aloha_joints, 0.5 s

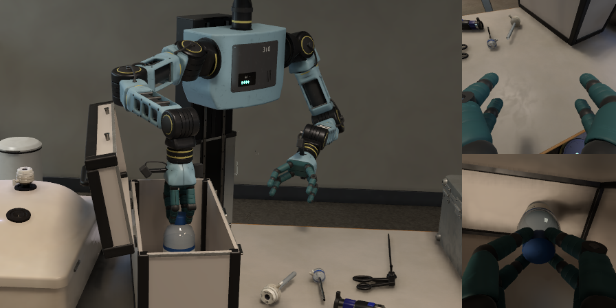R joints 63 77 -66 68 -95 85 18, 450 -580 183, 1 0 -100, -89 46 0, 12, tips 19 -14 130, 19 14 130, -19 18 130, -19 -18 130. L joints 16 22 -57 111 -144 41 -101, 389 -120 128, 32 -80 -51, -93 -37 0, 97, tips 19 57 131, 19 -57 131, -19 -57 131, -19 57 131. Torso joints 710. Camera 1713 -1667 824, -68 67 -28, 69 72 4
[0.285, 0.388, -0.994, 1.942, -2.520, 0.724, -1.757, 0.87, 0.019, 0.057, 0.131, 0.019, -0.057, 0.131, -0.019, -0.057, 0.131, -0.019, 0.057, 0.131, 1.101, 1.344, -1.147, 1.189, -1.652, 1.492, 0.309, 0.11, 0.019, -0.014, 0.130, 0.019, 0.014, 0.130, -0.019, 0.018, 0.130, -0.019, -0.018, 0.130, 0.710]

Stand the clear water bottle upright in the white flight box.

[0.285, 0.388, -0.994, 1.941, -2.519, 0.723, -1.757, 0.87, 0.018, 0.057, 0.131, 0.019, -0.057, 0.131, -0.019, -0.056, 0.131, -0.019, 0.058, 0.131, 1.101, 1.342, -1.147, 1.184, -1.653, 1.491, 0.306, 0.15, 0.019, -0.017, 0.130, 0.019, 0.018, 0.130, -0.019, 0.021, 0.130, -0.019, -0.022, 0.130, 0.710]
